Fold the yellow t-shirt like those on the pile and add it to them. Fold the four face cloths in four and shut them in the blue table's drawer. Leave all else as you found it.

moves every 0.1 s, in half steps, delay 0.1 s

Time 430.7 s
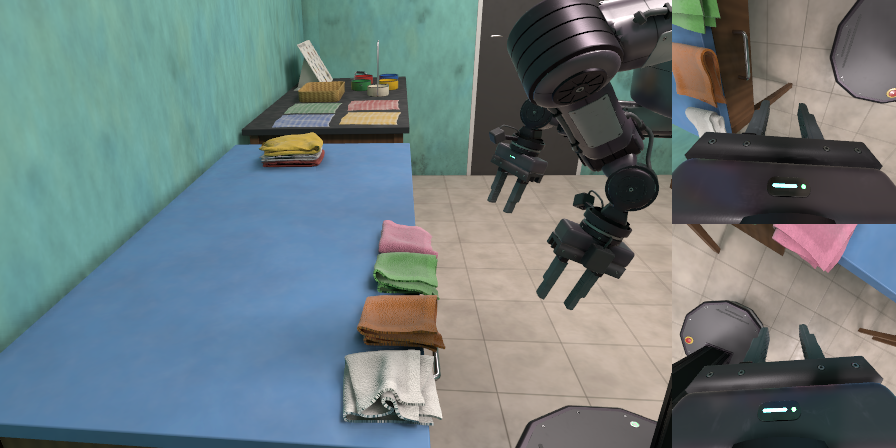C524 R587608511468595502455483588043e690558489 L586619427460592503591540489040e561515386

R482512505516480512500 L484544475502500508500e509512454
R482510505516480512500 L483544477502500508500e508506468
R481510503516480512500 L483544482502500508500e506508474
R481510503517480514503 L481544486504502507497e523520442
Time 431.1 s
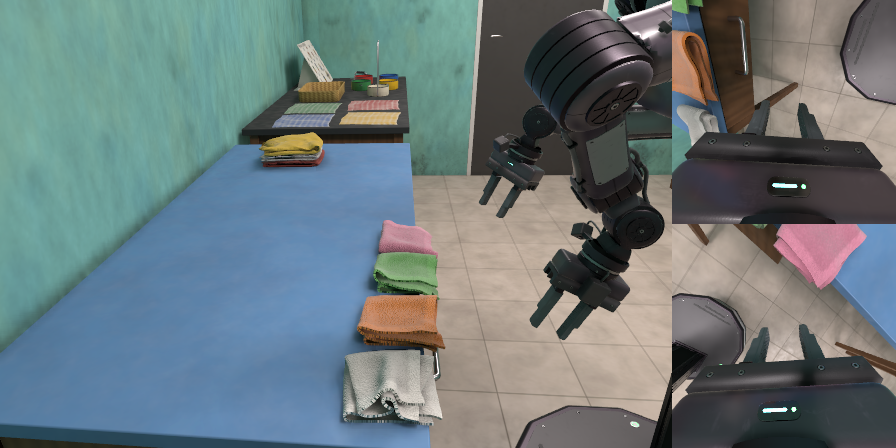C524 R582611512459591507444469577043e692557490 L582629421454589504588546490040e563518378

R480510504517478514500 L478542489504502507500e538534415
R480508504517478514500 L474540489502500508497e541540429
R480510504518478513500 L470538496503502510500e529536466
R480512504518478513504 L469536506504502511500e518534492
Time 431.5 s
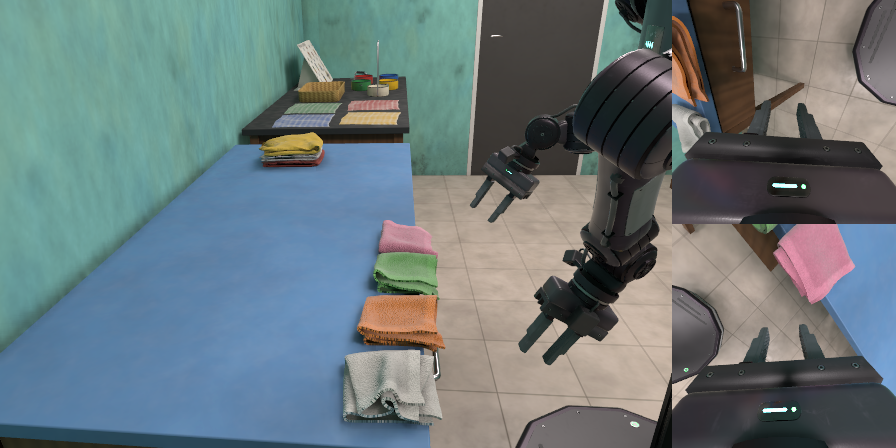C524 R578613513449585512436454561046e694556494 L576639419449586505585551490037e571526363

R481510506516480512500 L469530515505502518500e523548504
R484508504513482511500 L474524519505502525500e532564508
R486506503513482511500e501500513 L475522516505500529500e537574521
R486506503515482510500 L469522519505500534500e538578540
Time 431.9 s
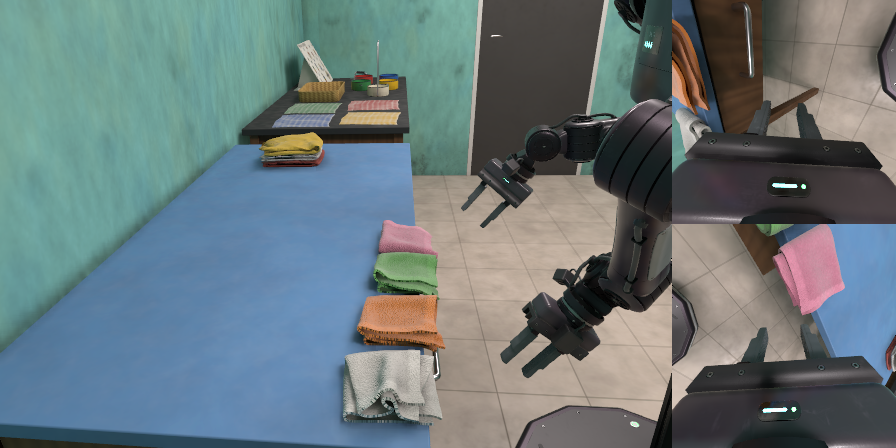C524 R573615514440579513433442546047e695556498 L569645421436576507576565491037e578540364

R483508502515480510500 L464520527506502536500e538576557
R481510503516480512500 L464520534506502536500e538570564
R481510503514480513503 L463518536506500536500e540562565
R485508502513482511500 L466514537505500534500e546558559
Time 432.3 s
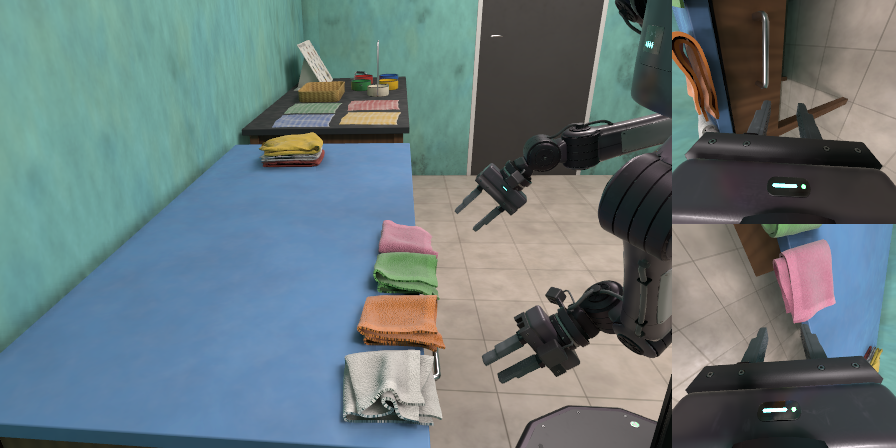C524 R569618515432572512432432528047e694557504 L561650426418557509557582493037e586554376

R487506501514484508500 L469512535505502529500e552552549
R488506500512484509500 L473512533504500528500e555546542
R489506501512486509500 L474510531505500525500e558540543
R489504501509488509500 L476510527503500521500e558534539
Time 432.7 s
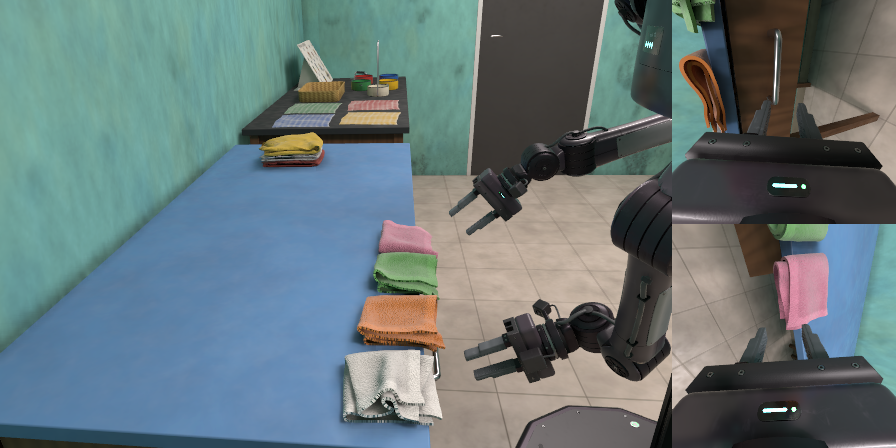C524 R566619515426567510435425513050e693558508 L554653433408538511538592495037e598565386

R491502500507490505500 L482508521502500517500e551526534
R496500500504494503500 L492504511e529514519
Le507504505
hold
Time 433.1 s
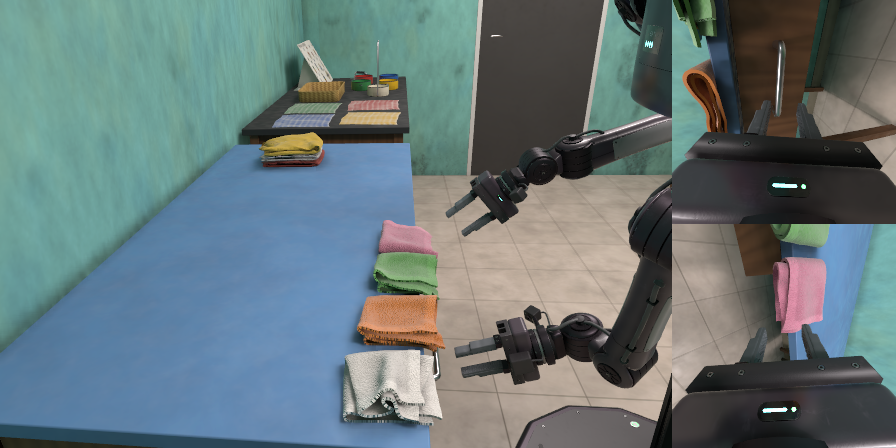C524 R564620515424564509436423507050e693558511 L551654436406531511531595496037e605568391

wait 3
R502500499
hold
hold
L489500501
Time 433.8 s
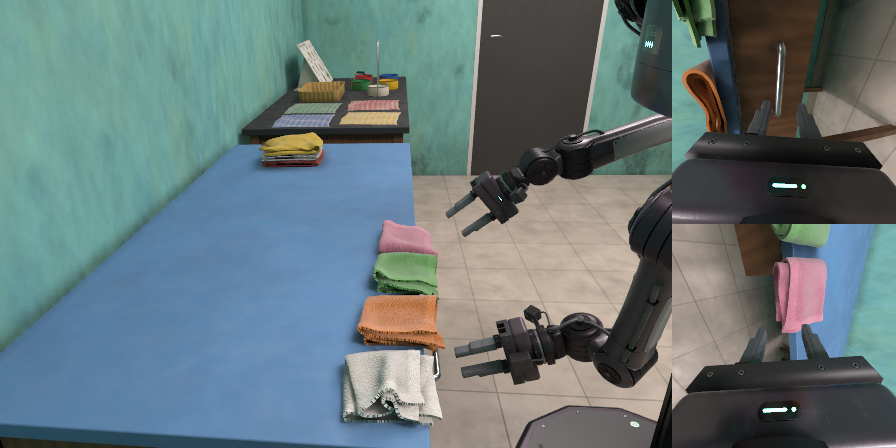C524 R564620515424564509436423508050e693558510 L551654436406531511531595496037e605568391

L479502503
L470504503e499498498
L465504503501500497500e502500495
L463504502e502500495
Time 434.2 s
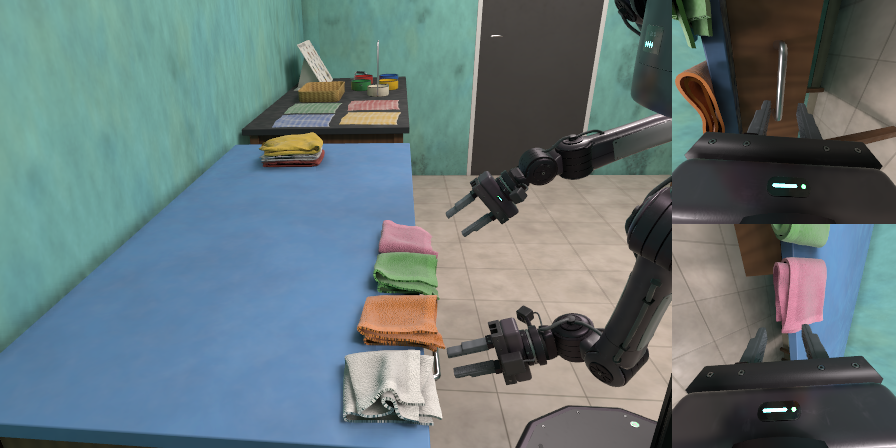C524 R564620515424564509436423508050e693558510 L546655437406532511531595496037e605568390

L463504504
L468504504499502498500e498500501
L474502503e499500498
L487502501501500497500e499500498
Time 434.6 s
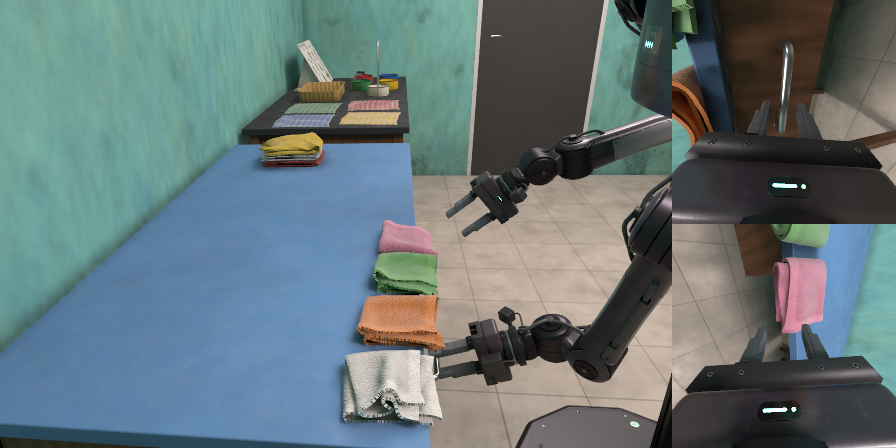C524 R564620515424564509436423508050e693558510 L538656438406533511533594496037e605568391

hold
L502498499
L501498497500500500463
hold
